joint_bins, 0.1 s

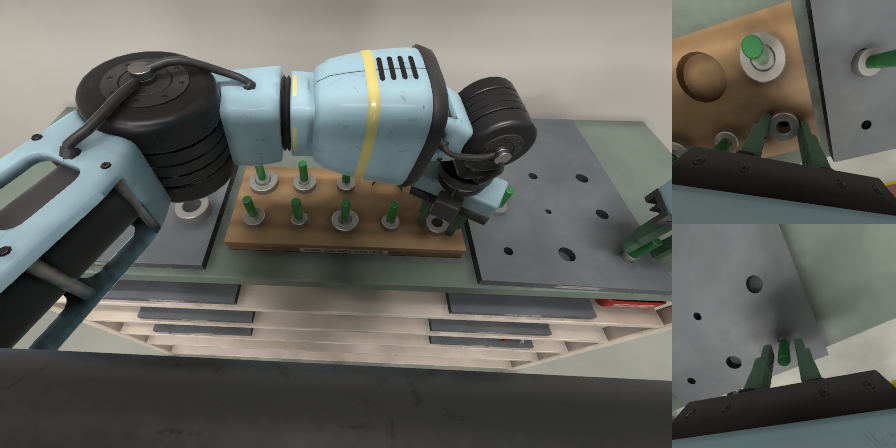R joints 104 83 -78 110 88 -89 41, 423 -463 54, 1 0 -100, -24 -97 0, 30. L joints 117 -12 -96 73 -93 81 -124, 465 -156 40, 10 -5 -99, -48 -88 0, 39. Torso joints 405. Base. Head 3 56. Camera 185 3 438, 56 3 -83, 4 -100 0

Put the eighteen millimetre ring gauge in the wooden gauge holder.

128 128 128 128 128 128 128 6 128 128 128 128 128 128 128 163 128 128 128 128 128 128
